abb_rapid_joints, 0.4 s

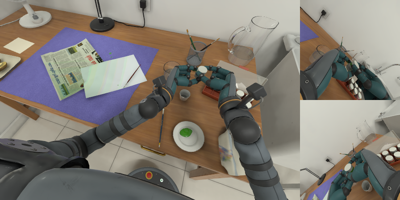R joints 9 28 -26 128 2 -44 113, 484 -45 942, 51 84 -19, 85 -52 -3, 14, tips 14 27 124, 15 67 126, 7 45 63, -10 43 56, -22 42 51. L joints 12 20 -40 117 -22 -33 131, 483 -35 922, 46 -88 -6, -89 -47 0, 11, tips 13 -31 124, 16 -67 126, 7 -45 63, -10 -43 56, -22 -42 51. Torso joints 654. Camera 119 22 1281, 50 17 -85, 32 -95 0
T_ROB_R: MoveAbsJ [8.9,28.1,-26.1,128.2,1.6,-43.8,112.8], vmax, fine, tool0;
T_ROB_R: g_MoveTo 14.2;
T_ROB_R: Set_thumb [14.0,26.7,124.0];
T_ROB_R: Set_index [14.6,67.3,125.6];
T_ROB_R: Set_middle [6.8,44.7,62.8];
T_ROB_R: Set_ring [-10.4,42.8,55.6];
T_ROB_R: Set_little [-21.8,41.9,50.9];
T_ROB_L: MoveAbsJ [12.0,20.3,-40.3,116.7,-21.6,-32.7,130.8], vmax, fine, tool0;
T_ROB_L: g_MoveTo 10.6;
T_ROB_L: Set_thumb [13.5,-30.7,123.9];
T_ROB_L: Set_index [16.1,-67.2,125.6];
T_ROB_L: Set_middle [6.5,-45.3,62.7];
T_ROB_L: Set_ring [-10.4,-43.2,55.7];
T_ROB_L: Set_little [-21.9,-41.8,51.0];
Set_torso [654.4];

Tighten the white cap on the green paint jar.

T_ROB_R: MoveAbsJ [8.8,27.7,-26.0,128.4,1.1,-44.4,112.9], vmax, fine, tool0;
T_ROB_R: g_MoveTo 0.4;
T_ROB_R: Set_thumb [18.1,55.5,113.6];
T_ROB_R: Set_index [20.3,36.4,112.7];
T_ROB_R: Set_middle [6.8,44.7,63.3];
T_ROB_R: Set_ring [-10.2,42.6,55.5];
T_ROB_R: Set_little [-21.3,41.8,51.5];
T_ROB_L: MoveAbsJ [11.8,20.1,-40.2,116.8,-21.9,-32.9,130.8], vmax, fine, tool0;
T_ROB_L: g_MoveTo 0.0;
T_ROB_L: Set_thumb [19.9,-66.3,106.9];
T_ROB_L: Set_index [21.7,-29.0,107.1];
T_ROB_L: Set_middle [6.5,-45.0,63.0];
T_ROB_L: Set_ring [-10.1,-42.6,55.6];
T_ROB_L: Set_little [-21.5,-41.8,51.2];
